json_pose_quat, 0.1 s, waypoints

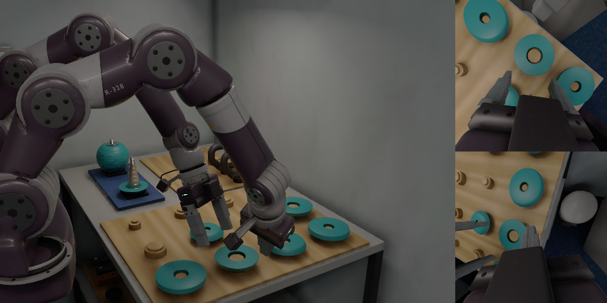R 504 -218 80, 32 39 -87, 41 -88 -24, 0. L 445 -101 74, 17 -36 -92, -90 -43 1, 79. Base. Camera 11 -875 579, 49 81 -33, 86 -51 1
{"right": {"position": [0.504, -0.218, 0.080], "rotation": [0.166, -0.948, -0.183, -0.199], "gripper": 0.000}, "left": {"position": [0.445, -0.101, 0.074], "rotation": [0.110, 0.830, -0.520, 0.170], "gripper": 0.079}, "base": [0.000, 0.000, 0.000]}

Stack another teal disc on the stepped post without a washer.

{"right": {"position": [0.504, -0.218, 0.078], "rotation": [0.165, -0.949, -0.180, -0.201]}, "left": {"position": [0.446, -0.110, 0.071], "rotation": [0.111, 0.827, -0.524, 0.172]}, "base": [0.000, -0.001, 0.000]}
